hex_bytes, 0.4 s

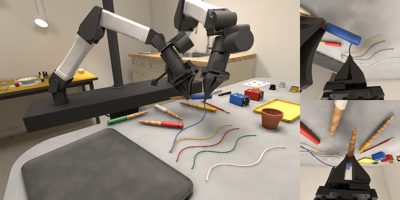R 136 231 646, 55 79 -26, 54 -11 84, 15. L 176 210 551, -32 91 -27, 93 25 -26, 0. Camera 312, -2 34 94, 100 6 0

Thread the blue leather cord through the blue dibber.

8217777F38097FE801DDF800800800800800800FFF
